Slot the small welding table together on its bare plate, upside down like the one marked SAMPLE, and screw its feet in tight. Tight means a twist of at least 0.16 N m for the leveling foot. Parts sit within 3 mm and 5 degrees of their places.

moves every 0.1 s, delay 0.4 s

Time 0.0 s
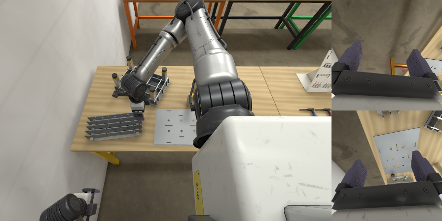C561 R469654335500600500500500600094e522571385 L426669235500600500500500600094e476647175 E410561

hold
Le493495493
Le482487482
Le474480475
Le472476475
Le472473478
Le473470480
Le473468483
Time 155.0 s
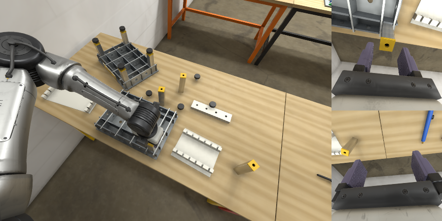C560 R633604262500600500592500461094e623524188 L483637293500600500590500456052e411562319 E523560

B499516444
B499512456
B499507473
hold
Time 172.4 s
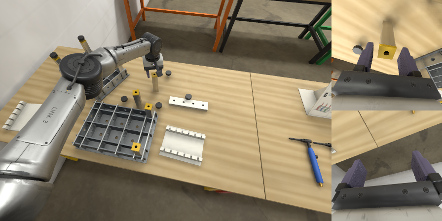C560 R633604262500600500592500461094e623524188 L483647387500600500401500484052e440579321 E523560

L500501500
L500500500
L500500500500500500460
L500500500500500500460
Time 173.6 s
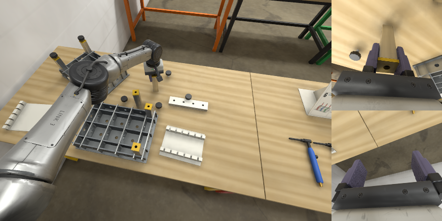C560 R633604262500600500592500461094e623524188 L483653387500600500401500485032e442584320 E523560

hold
hold
L500500499
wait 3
L497484498500499500500e489486503
L492470496500496500500e478473505
L479469492501491500500e460470504
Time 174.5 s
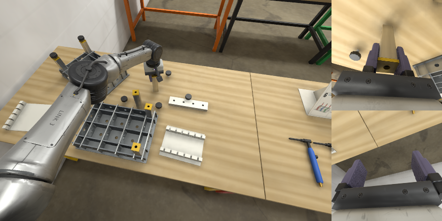C560 R633604262500600500592500461094e623524188 L483653387500600500401500485032e442584320 E523560

L467480485501485499500
L460488480501482499500
L459492478501481499500
L460493479501481499500
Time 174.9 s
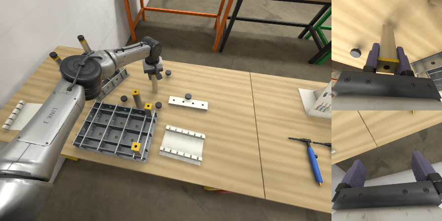C560 R633603262500600500592500461094e623524188 L482647386500600501402500482032e437578321 E523560

L460494480501481499500
L459494480501481500500e455489484
L459494480501481500500e458491483
L459494480501481500500e460491481
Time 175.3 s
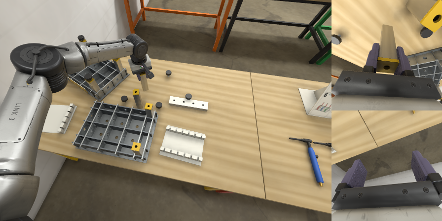C560 R633603262500600500592500461094e623524188 L466641378500600503409502459032e414570319 E523560

L459495480501481500500
L459494479501481500500
L459494480501482500500
L460495480501482500500
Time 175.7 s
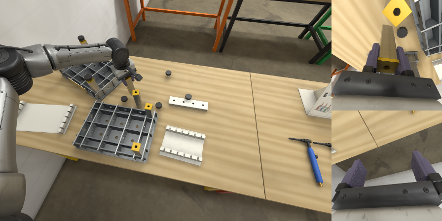C560 R633604262500600500592500461094e623524188 L449639369500600505424504435032e394566313 E523560

L460496480501481500500
L459498480501481501500
L461499480501482501500
L467500483501485501500
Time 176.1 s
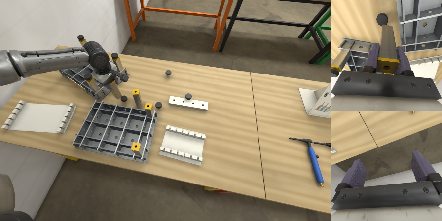C560 R633603262500600500592500461094e623524188 L431636360499600507445505417032e377564303 E523560

L476499488501489500500e484502481
L487499494500494500500e492499490
hold
hold
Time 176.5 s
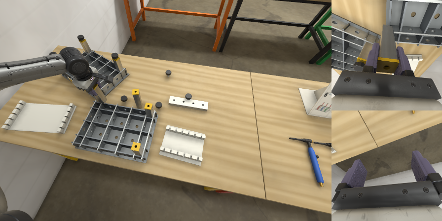C560 R633603262500600500592500461094e623524188 L414635352496600508470506405032e363566290 E523560

hold
hold
L500503501
L499507502
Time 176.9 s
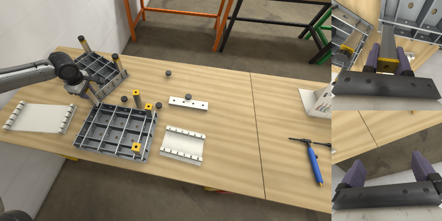C560 R633604262500600500592500461094e623524188 L407636348495600508480507402032e359567285 E523560

L499507501
L500504500
L501502498
L502500497
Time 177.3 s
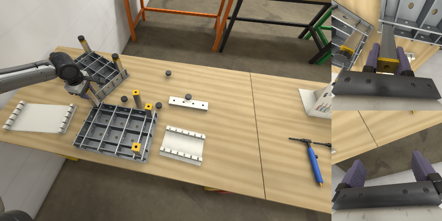C560 R633604262500600500592500461094e623524188 L407637348495600508480507402032e359567285 E523560

L502500497
L502500497
L501501499
L500502501498500499500
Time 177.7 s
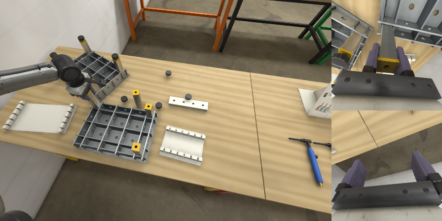C560 R633604262500600500592500461094e623524188 L408639348495600508480507402032e359568286 E523560

L499504502496500498500
L498504503496500498500
L498502502498500498500
hold
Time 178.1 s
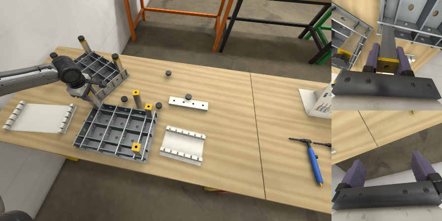C560 R633604262500600500592500461094e623524188 L408639348494599509480507402032e359568285 E523560

hold
hold
L499503502498500499500
L498508504497500498500
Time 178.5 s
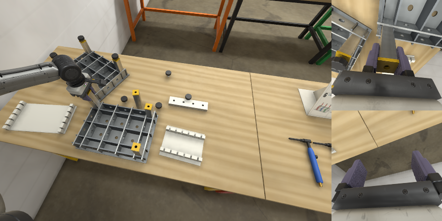C560 R633604262500600500592500461094e623524188 L407641349497600505480504402032e360568287 E523560

L498512504497500498500
L498514502497500499500
L499516501
L499516501
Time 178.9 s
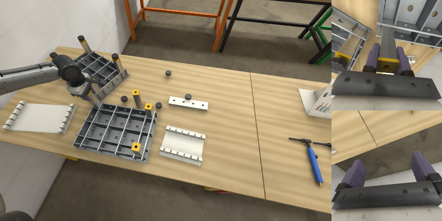C560 R633604262500600500592500461094e623524188 L407642349498600503480503402032e360568287 E523560

L500513500
L500508500
hold
hold
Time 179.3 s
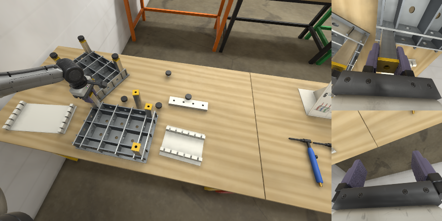C560 R633604262500600500592500461094e623524188 L406649350500600500480500402032e362569289 E523560

hold
L500501500500500500520
hold
hold
hold
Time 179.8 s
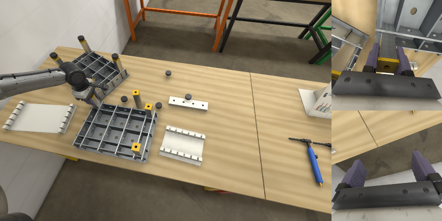C560 R633604262500600500592500461094e623524188 L406652350500600500480500402032e363570290 E523560

hold
hold
hold
hold
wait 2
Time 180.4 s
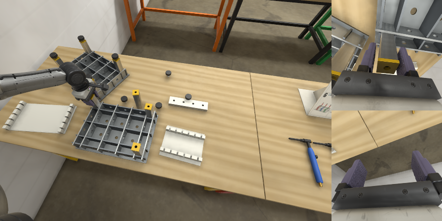C560 R633604262500600500592500461094e623524188 L407652350500600500480500402048e363570291 E523560

L500484500
L502469501
Re500500499 L512463502500499500500e499489499
L525467503500497500500e507487507
L538480504500496500500
L546494504500495500500
